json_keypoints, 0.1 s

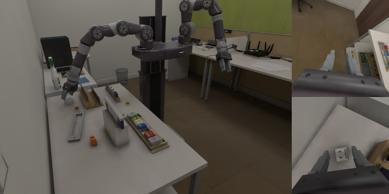R -67 -743 63, -37 -35 -86, -68 73 -1, 68. L 434 229 230, 64 -31 -71, -20 -95 24, 35. Base. Camera 1192 -774 606, -79 41 -45, 47 88 -2
{"right": {"points": [-23.5, -700.6, 166.4, -37.5, -775.3, 63.7, -97.1, -711.0, 62.6]}, "left": {"points": [358.0, 266.6, 314.4, 428.9, 203.1, 236.3, 439.7, 255.5, 222.9]}, "base": [0.0, 0.0, 0.000]}

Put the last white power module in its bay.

{"right": {"points": [-23.0, -700.3, 155.3, -37.0, -775.0, 52.6, -96.6, -710.6, 51.4]}, "left": {"points": [358.2, 266.8, 314.3, 429.0, 203.2, 236.2, 439.8, 255.6, 222.8]}, "base": [0.2, 0.0, 0.000]}
